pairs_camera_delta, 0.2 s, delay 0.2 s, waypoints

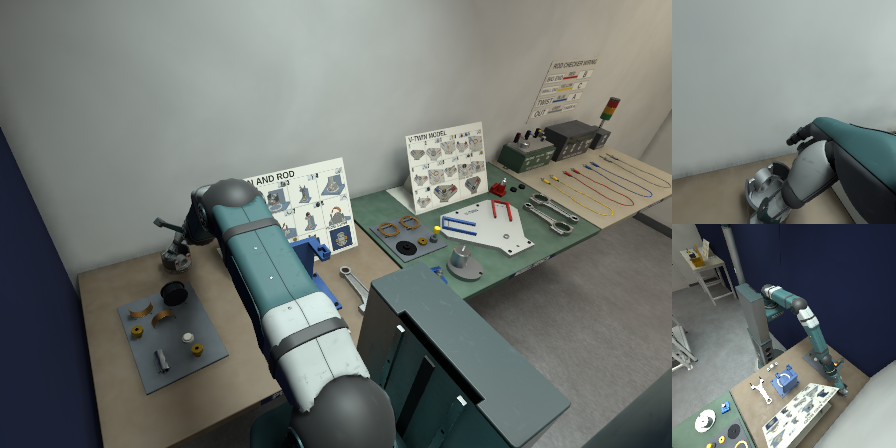R -453 51 1105, -65 56 52, 11 -61 79, 72, tips 15 -12 123, 16 106 123, 6 44 74. Base. Camera 856, 10 -79 -61

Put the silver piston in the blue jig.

position x=+5 y=+10 z=+8 rotation rx=-0.4 ry=+0.3 rz=-7.5 grip=+1 thumb thumb_x=+0 thumb_y=+0 thumb_z=+0 index index_x=+0 index_y=+1 index_z=+0 middle middle_x=+0 middle_y=-1 middle_z=+1 | base forward=+0 left=+0 turn_left=+0.0
